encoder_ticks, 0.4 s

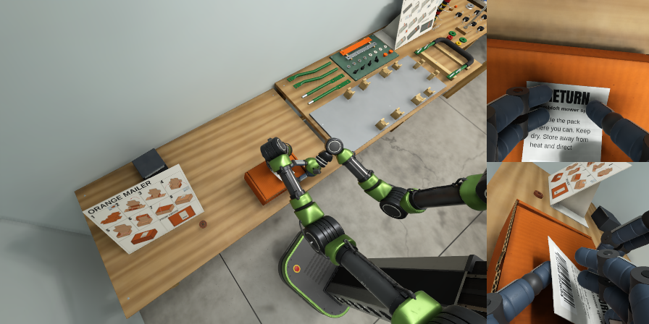R joints 6 2 99 55 -100 -20, 557 -66 938, 60 77 -23, 68 -34 65, 16, tips 0 -18 146, 12 15 147, -12 16 147. L joints -22 40 61 40 -94 101, 628 -83 922, 2 -1 -100, -29 -96 0, 31, tips 0 25 145, 12 -22 146, -12 -23 147. Torso joints 637. Base. Camera 514 377 1885, 23 -34 -91, -77 -64 5
2116,2073,3173,2670,906,1826,16,0,-18,146,12,15,147,-12,16,147,1792,2501,2745,2503,977,3195,31,0,25,145,12,-22,146,-12,-23,147,637,0,0,2048

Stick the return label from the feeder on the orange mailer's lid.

2107,2056,3202,2674,904,1841,17,0,-19,146,12,15,146,-12,15,147,1794,2504,2709,2502,994,3179,49,0,34,148,12,-33,149,-12,-30,148,636,0,0,2048
